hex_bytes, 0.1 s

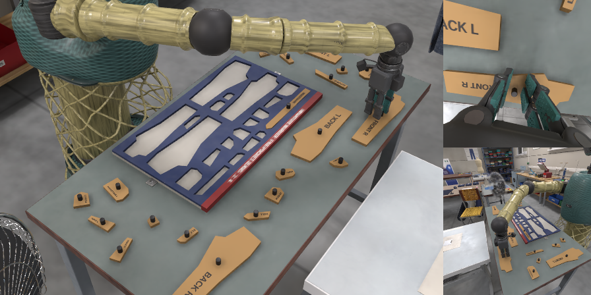R 447 977 1142, 0 100 0, 73 0 68, 27. Base. Camera 996, 0 71 71, 100 1 0

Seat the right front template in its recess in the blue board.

800800800800800800FFF800800800
